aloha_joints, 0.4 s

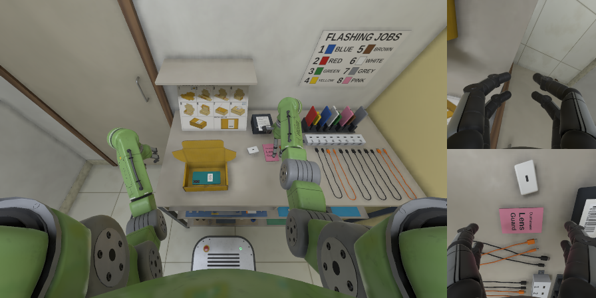R joints 8 22 42 33 40 -119 29, 613 -275 98, 0 0 -100, 100 5 0, 126, tips 19 -79 144, 18 79 144, -18 79 144, -18 -79 144. L joints 23 -5 33 89 46 -129 -44, 497 371 119, 24 10 -97, -38 92 0, 36, tips 18 26 146, 18 -26 147, -18 -26 147, -18 27 147. Torso joints 803. Base. Head 0 56. Camera 104 1 798, 56 0 -83, 0 -100 0
[0.399, -0.086, 0.583, 1.562, 0.811, -2.247, -0.770, 0.28, 0.018, 0.026, 0.146, 0.018, -0.026, 0.147, -0.018, -0.026, 0.147, -0.018, 0.027, 0.147, 0.145, 0.376, 0.732, 0.582, 0.702, -2.076, 0.510, 1.00, 0.019, -0.079, 0.144, 0.018, 0.079, 0.144, -0.018, 0.079, 0.144, -0.018, -0.079, 0.144, 0.803, 0.000, 0.000, 0.000, 0.000, 0.978]

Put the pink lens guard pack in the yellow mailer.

[0.399, -0.086, 0.582, 1.561, 0.811, -2.246, -0.771, 0.29, 0.018, 0.026, 0.146, 0.018, -0.026, 0.147, -0.018, -0.026, 0.146, -0.018, 0.026, 0.147, 0.156, 0.465, 0.500, 0.538, 0.566, -1.812, 0.364, 1.00, 0.019, -0.079, 0.143, 0.018, 0.079, 0.143, -0.018, 0.079, 0.144, -0.018, -0.079, 0.144, 0.803, 0.000, 0.000, 0.000, 0.001, 0.978]
